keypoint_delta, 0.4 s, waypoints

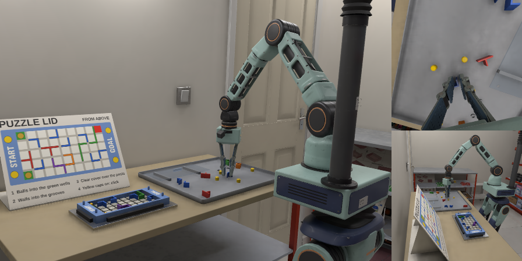R 146 424 1510, 1 100 0, -97 1 23, 18. Base. Camera 459, 1 17 99, 100 -3 0

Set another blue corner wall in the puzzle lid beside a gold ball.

R500501500482501505517501496 B500500500
